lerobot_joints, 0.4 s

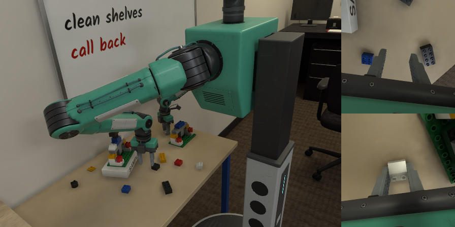R joints 60 32 -101 80 -113 61 -15, 562 -182 16, -1 1 -100, -95 32 1, 31. L joints 68 50 -117 126 50 -66 22, 351 212 112, 1 0 -100, -92 -40 0, 44. Torso joints 773. Base. Camera -375 888 817, 58 -69 -43, -79 -62 -6
{"right_j1.pos": 59.9, "right_j2.pos": 31.5, "right_j3.pos": -100.8, "right_j4.pos": 80.1, "right_j5.pos": -113.1, "right_j6.pos": 60.7, "right_j7.pos": -14.6, "right_grip.pos": 28, "left_j1.pos": 68.3, "left_j2.pos": 49.7, "left_j3.pos": -116.7, "left_j4.pos": 125.5, "left_j5.pos": 49.7, "left_j6.pos": -65.9, "left_j7.pos": 21.7, "left_grip.pos": 40, "t1.pos": 773.1, "forward.pos": 0.0, "left.pos": 0.0, "turn_left.pos": 0.0}

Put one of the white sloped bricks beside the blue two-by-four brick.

{"right_j1.pos": 60.7, "right_j2.pos": 32.5, "right_j3.pos": -100.7, "right_j4.pos": 82.0, "right_j5.pos": -113.0, "right_j6.pos": 61.6, "right_j7.pos": -14.0, "right_grip.pos": 19, "left_j1.pos": 68.2, "left_j2.pos": 49.7, "left_j3.pos": -116.7, "left_j4.pos": 125.5, "left_j5.pos": 49.6, "left_j6.pos": -66.0, "left_j7.pos": 21.7, "left_grip.pos": 40, "t1.pos": 773.2, "forward.pos": -0.1, "left.pos": 0.0, "turn_left.pos": 0.0}
